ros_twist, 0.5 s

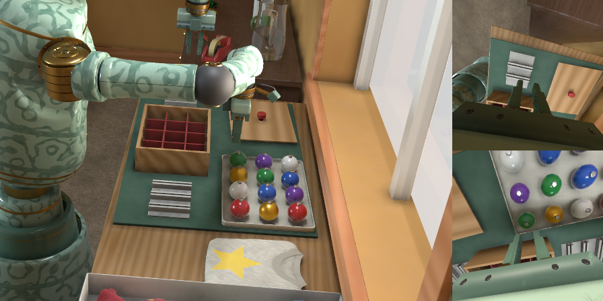R 535 -137 873, -1 0 -100, -28 -96 0, 24. L 511 239 958, 0 0 -100, 96 -28 0, 20. Base. Camera -31 -1631 1768, 29 81 -51, 95 -29 9

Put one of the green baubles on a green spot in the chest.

right_twist: {linear: {x: 0.016, y: -0.008, z: -0.008}, angular: {x: -0.01, y: 0.01, z: 0.00}}
right_gripper: {position: 0.024}
left_twist: {linear: {x: 0.000, y: 0.000, z: 0.001}, angular: {x: 0.00, y: 0.00, z: 0.00}}
left_gripper: {position: 0.020}
cmd_vel: {linear: {x: 0.000, y: 0.000}, angular: {z: 0.000}}
